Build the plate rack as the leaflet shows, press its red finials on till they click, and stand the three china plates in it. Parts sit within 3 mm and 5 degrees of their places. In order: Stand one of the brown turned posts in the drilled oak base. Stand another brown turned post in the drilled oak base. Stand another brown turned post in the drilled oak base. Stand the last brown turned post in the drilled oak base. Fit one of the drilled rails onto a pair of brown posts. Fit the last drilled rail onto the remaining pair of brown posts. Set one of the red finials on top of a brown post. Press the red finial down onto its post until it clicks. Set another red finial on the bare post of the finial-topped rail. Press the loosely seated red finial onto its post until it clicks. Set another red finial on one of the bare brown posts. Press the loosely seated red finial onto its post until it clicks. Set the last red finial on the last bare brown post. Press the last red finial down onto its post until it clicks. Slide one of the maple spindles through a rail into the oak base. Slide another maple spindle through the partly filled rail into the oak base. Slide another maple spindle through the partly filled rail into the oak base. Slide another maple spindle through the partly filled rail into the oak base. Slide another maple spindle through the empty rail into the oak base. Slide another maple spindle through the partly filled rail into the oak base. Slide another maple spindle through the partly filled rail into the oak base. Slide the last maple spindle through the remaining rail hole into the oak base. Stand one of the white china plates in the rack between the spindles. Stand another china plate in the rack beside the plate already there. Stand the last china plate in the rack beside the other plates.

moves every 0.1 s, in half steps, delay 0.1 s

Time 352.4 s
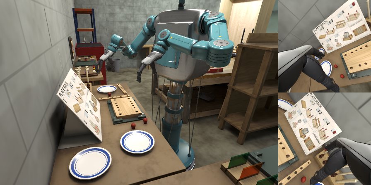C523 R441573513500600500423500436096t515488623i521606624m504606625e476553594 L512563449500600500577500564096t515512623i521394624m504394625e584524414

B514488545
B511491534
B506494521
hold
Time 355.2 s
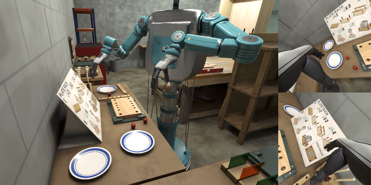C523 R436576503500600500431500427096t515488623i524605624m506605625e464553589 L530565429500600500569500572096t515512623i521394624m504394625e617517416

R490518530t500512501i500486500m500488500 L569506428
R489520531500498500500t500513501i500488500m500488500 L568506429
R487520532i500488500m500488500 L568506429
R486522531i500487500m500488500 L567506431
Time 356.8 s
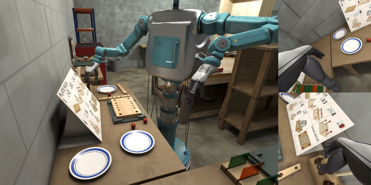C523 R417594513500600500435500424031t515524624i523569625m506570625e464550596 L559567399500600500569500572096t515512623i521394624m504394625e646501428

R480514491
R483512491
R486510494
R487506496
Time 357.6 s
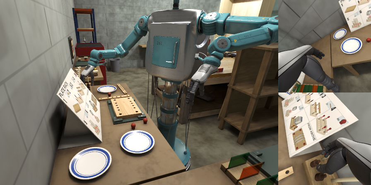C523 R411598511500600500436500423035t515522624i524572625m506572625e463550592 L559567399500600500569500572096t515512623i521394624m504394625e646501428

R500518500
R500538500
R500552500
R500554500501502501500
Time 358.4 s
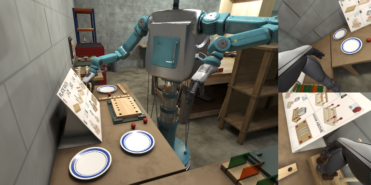C523 R411611511500600500435500424035t515522624i524572625m506572625e466554589 L559567399500600500569500572096t515512623i521394624m504394625e646501428

hold
Rt500504500i500498500m500498500
Rt500506500i500496500m500495500
Ri500496500
Rt500505500i500496500m500495500
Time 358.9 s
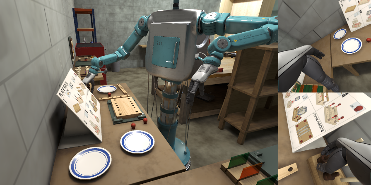C523 R411611511500600500435500424027t515527624i524568625m506568625e466554589 L559567399500600500569500572096t515512623i521394624m504394625e646501428

Rt500504500i500496500m500495500
Rt500504500i500496500m500495500
Rt500504500i500495500m500495500
Rt500504500i500495500m500495500
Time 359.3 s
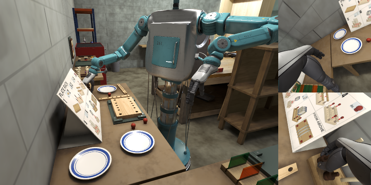C523 R411611511500600500435500424017t516531625i524563625m506563625e466554589 L559567399500600500569500572096t515512623i521394624m504394625e646501428

Rt499500500i500495500m501500500
Rt500503499i500499500m500499499
Rt500508498i499498499m500496498
Rt501511497i499497499m500494498
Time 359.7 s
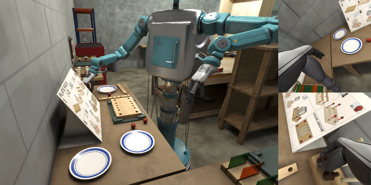C523 R411611511500600500435500424016t515532625i524561626m506562625e466554589 L559567399500600500569500572096t515512623i521394624m504394625e646501428

R500498500
R500480500i500496498
R500460500
R506436497
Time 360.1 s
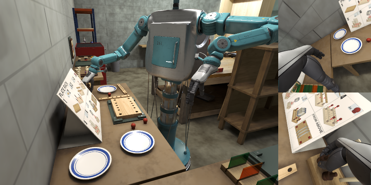C523 R411607511500600500435500424014t516532624i524561625m507562625e465553590 L559567399500600500569500572096t515512623i521394624m504394625e646501428

R517422492500500497500
R541428479501500496500
R564444468503500494500t501511497i499495499m499493498
R581466456501500493500t501513496m499493497
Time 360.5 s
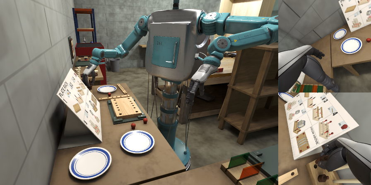C523 R419592507502600501435502424014t516533624i524561625m507562626e464551591 L559567399500600500569500572096t515512623i521394624m504394625e646501428

R589486454501500493500i499494499
R592500451501500493500m500493497
R589506445501498493500
R585510438501498493500i498494498
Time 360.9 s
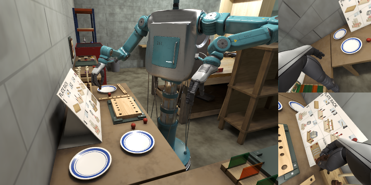C523 R439591496507600502436506424013t516533624i524561625m506561625e468557583 L559567399500600500569500572096t515512623i521394624m504394625e646501428

R581510431503500492500
R571510424503500492500
R564510417501500493500
R557510412501500493500
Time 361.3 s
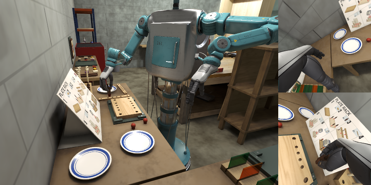C523 R455593480513599504436511424013t516533624i524561625m506561625e474562567 L559567399500600500569500572096t515512623i521394624m504394625e646501428

R550508408501500493500
R546512404e510488414
R544518405501500496500e492472421
R537528418500500494500e493470431
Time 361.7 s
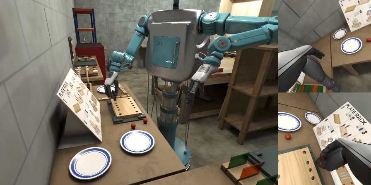C523 R466596459517598506437515424013t516533624i524561625m506561625e476559547 L559567399500600500569500572096t515512623i521394624m504394625e646501428

R528538432e510480442
R520540458500500497500 L501500501
R509536480
R501524496
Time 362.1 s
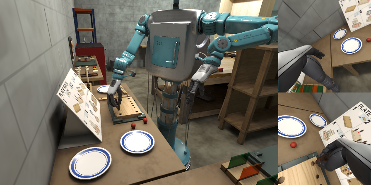C523 R470604449519598506437517424013t516533624i524561625m506561625e478557538 L559567399500600500569500572096t515512623i521394624m504394625e646501428

hold
R499500501497500500500
hold
hold
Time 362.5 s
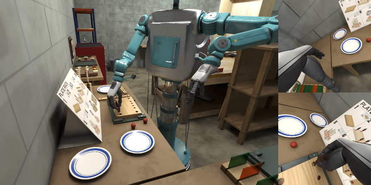C523 R470605449519598505437516424013t516533624i524561625m506561625e478557539 L559567399500600500569500572096t515512623i521394624m504394625e646501428

R501502501
R503506503
R504508501501500501500
R504508501
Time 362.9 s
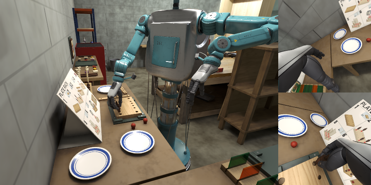C523 R471606450519598505437516424013t516533624i524561625m506561625e479557539 L559567399500600500569500572096t515512623i521394624m504394625e646501428

R507508501
R507510501
R507510501
R506508503
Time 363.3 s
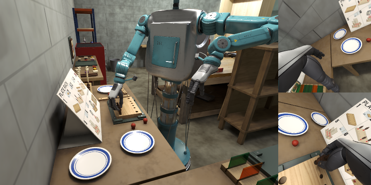C523 R472608450519598506437516424013t516533624i524561625m506561625e480558539 L559567399500600500569500572096t515512623i521394624m504394625e646501428

R503508503
R500508500
R497506500
R496502499500500503500
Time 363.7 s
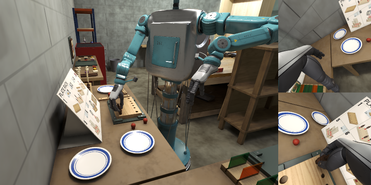C523 R472610450519598506437516424013t516533624i524561625m506561625e480558540 L559567399500600500569500572096t515512623i521394624m504394625e646501428

R496500499499500504500
R500500500499500507500
R506500503496500513500
R508500503496500518500
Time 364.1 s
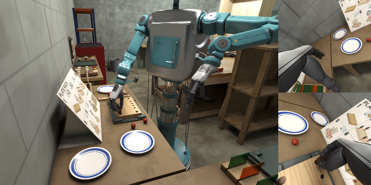C523 R472610450513599504436511424013t516533624i524561625m506561625e481559540 L559567399500600500569500572096t515512623i521394624m504394625e646501428

R508502503494500520500
R510504501494500517500
R507504501496500513500
R506504500499500507500
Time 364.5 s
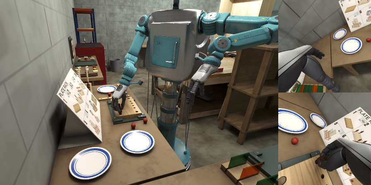C523 R473610450500600500436500424013t516533624i524561625m506561625e483561542 L559567399500600500569500572096t515512623i521394624m504394625e646501428

R503508500500500503500
R501510501
R501512501
R500512500
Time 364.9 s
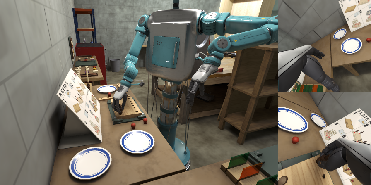C523 R474612450499600500436500424013t516533624i524561625m506561625e484561543 L559567399500600500569500572096t515512623i521394624m504394625e646501428

R500512500
R500510500
hold
hold
